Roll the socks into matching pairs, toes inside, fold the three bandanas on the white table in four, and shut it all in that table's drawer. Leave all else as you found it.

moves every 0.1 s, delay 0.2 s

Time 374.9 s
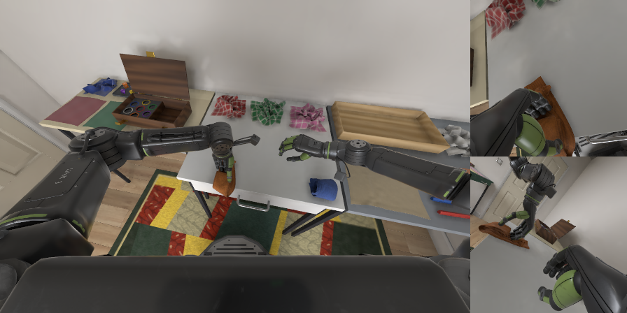C555 R551626342455587521422450538025t515527624i521566625m504566625r487567622l473568610e629566268 L496635325506589454512454412056t515488624i521418625m504418625r487417622l473416610e421575308 E500555

L500504480502498500500
L499504482502498501500
L499503484
L499503489500499500500
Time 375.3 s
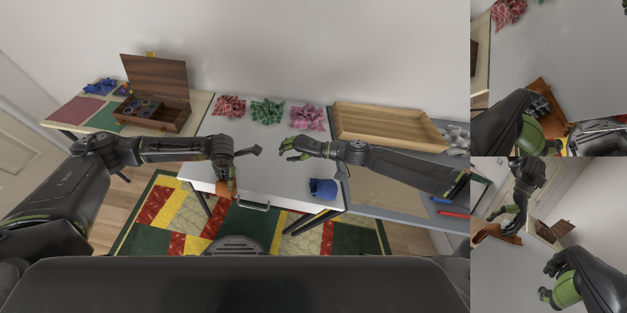C555 R551626342455587521422450538025t515527624i521566625m504566625r487567622l473568610e629566268 L497636317507590458515457411055t515488624i521418625m504418625r487417622l473416610e420577307 E500555

L499503494
hold
Li501500500
hold
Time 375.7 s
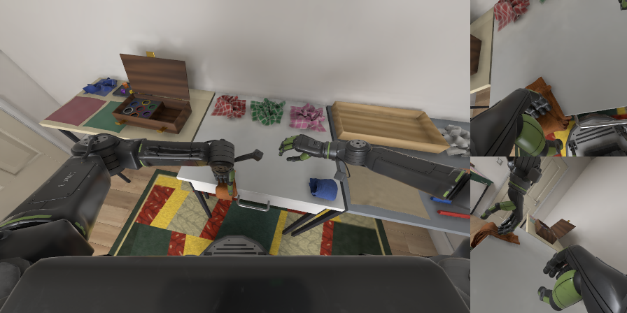C555 R551626343455587521422450538025t515527624i521566625m504566625r487567622l473568610e629566268 L497636314507591459517459411055t515488624i521418625m504418625r487417622l473416610e420578307 E500555

Lm499499500
L500503498499501502500e505494504
L502503498499501507500i499500500e516494508
L503502499499501512500m500498501
L504503498500501515500
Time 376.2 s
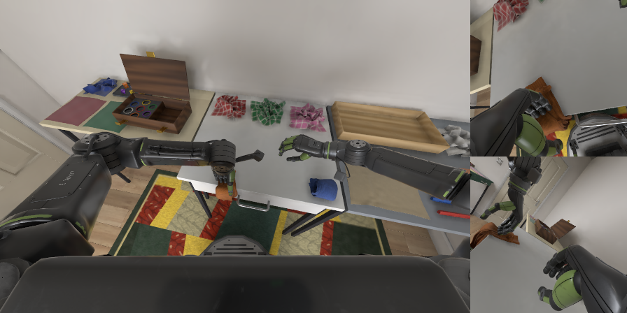C555 R552626343455587521422450538025t515527624i521566625m504566625r487567622l473568610e630566268 L497636314505591459517459411055t515488624i522418625m504418625r487417622l473416610e421578308 E500555

L504503498501501516500e535492511
L504503498501501516500e536486511
L503503498501501514500i500498500e533483510
L501503498501501511500
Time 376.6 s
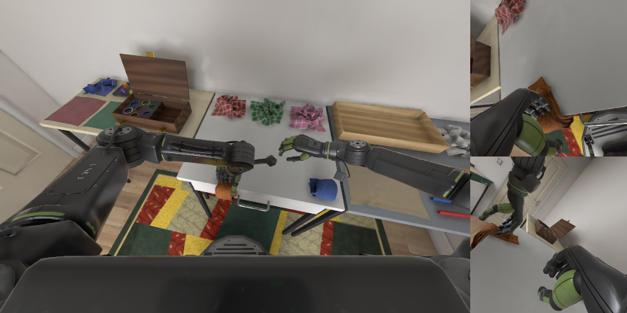C555 R551626343455587521422450538025t515527624i521566625m504566625r487567622l473568610e629566268 L498636314485590460525464410055t515488624i521419625m504417626r487417622l473416610e433575312 E500555

L500502498501501508500m500501500e518491504
Li501497501
hold
hold
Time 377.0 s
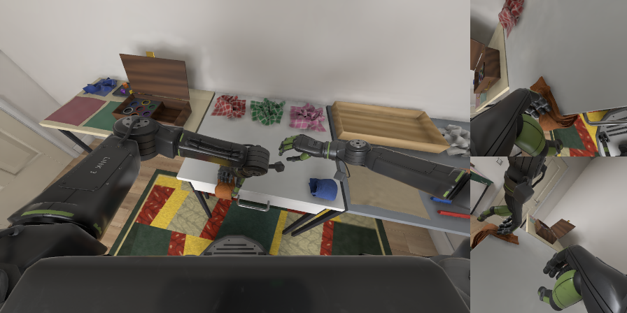C555 R551626343455587521422450538025t515527624i521566625m504566625r487567622l473568610e629566268 L498636314471588462528469409055t515488624i520419625m504417626r487417622l473416610e444570315 E500555

hold
hold
Li501497500
Lm500502500
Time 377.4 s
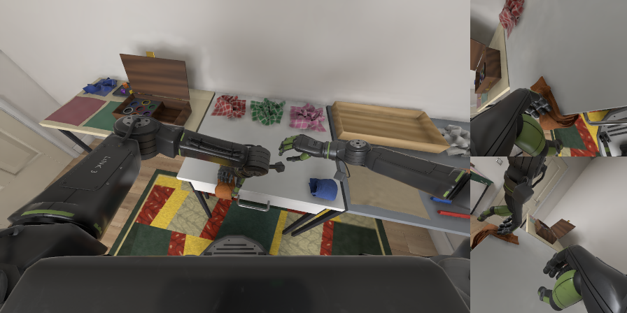C555 R551626343455587521422450538025t515527624i521566625m504566625r487567622l473568610e629566268 L498636314471588462528470409055t515488624i521419626m504418626r487417622l473416610e444570315 E500555

Lm500504501
Lm499503501
Li500497500m499504501
Lm500504501
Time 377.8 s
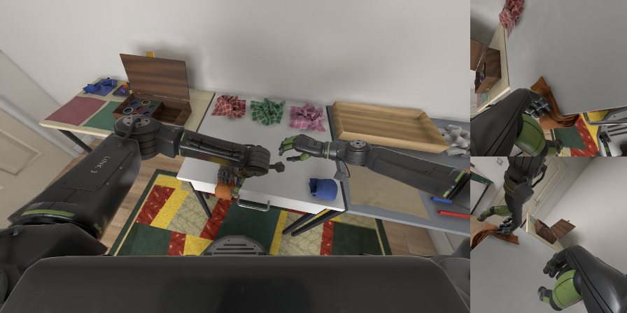C555 R551626343455587521422450538025t515527624i521566625m504566625r487567622l473568610e629566268 L498636314471588462528470409054t515488624i521419626m504420626r487417622l473416610e444570315 E500555

hold
Lm500504501
Lm500504500
Lm500505500
